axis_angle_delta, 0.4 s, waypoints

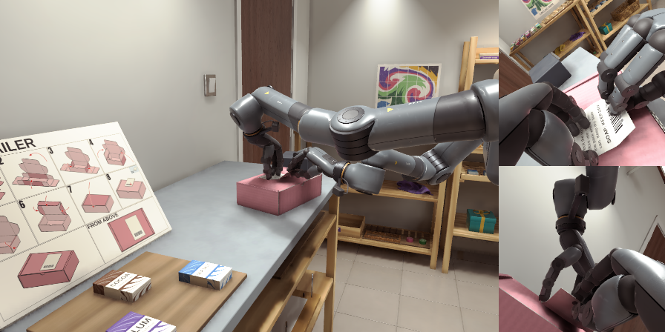R 599 25 961, 85 -17 -50, 50 -9 86, 0, tips 16 40 123, 24 53 124, 6 54 123, -13 51 120. L 667 28 947, -7 0 -100, 1 100 0, 29, tips 17 -24 123, 26 -69 124, 6 -69 124, -15 -70 121. Base. Camera 182 1025 1240, 48 -85 -24, -87 -49 -1

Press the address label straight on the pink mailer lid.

right position: 0.0 0.0 0.1; rotation: 0.35 0.51 0.79 0.1; thumb: 0.1 0.8 -0.3; index: -0.1 -0.4 -0.2; middle: 0.0 -0.3 -0.2; ring: 0.0 -0.1 0.0
left position: 0.0 0.2 -0.7; rotation: 0.92 0.30 0.24 0.4; gripper: 3.0; thumb: 0.0 0.0 0.0; index: 0.0 -0.1 0.0; middle: 0.0 -0.1 0.0; ring: 0.0 0.0 0.0
base: 0.0 0.0 0.0
